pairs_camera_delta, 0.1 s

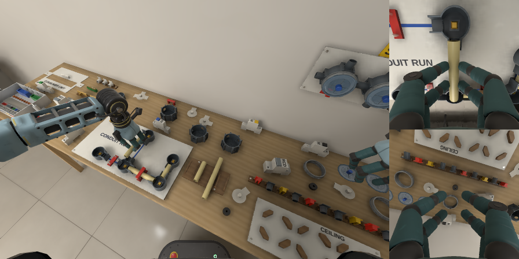R 436 112 424, 0 62 79, -99 -13 10, 23, tips 19 -19 131, 19 20 131, -19 20 131, -19 -20 131. L -238 57 659, 1 61 79, 90 34 -27, 12, tips 19 14 130, 19 -15 130, -19 -14 130, -19 14 130. Base. Head 0 52. Camera 1476, 0 -61 -79

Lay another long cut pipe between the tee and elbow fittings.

R: position x=+0 y=+0 z=+0 grip=+1 thumb thumb_x=+0 thumb_y=+1 thumb_z=+0 index index_x=+0 index_y=+0 index_z=+0 middle middle_x=+0 middle_y=+0 middle_z=+0 ring ring_x=+0 ring_y=+0 ring_z=-1 | L: position x=+0 y=+4 z=+5 rotation rx=-0.1 ry=-0.4 rz=+0.3 grip=-12 thumb thumb_x=+0 thumb_y=-8 thumb_z=-2 index index_x=+0 index_y=+13 index_z=-5 middle middle_x=+0 middle_y=+12 middle_z=-4 ring ring_x=+0 ring_y=-12 ring_z=-4
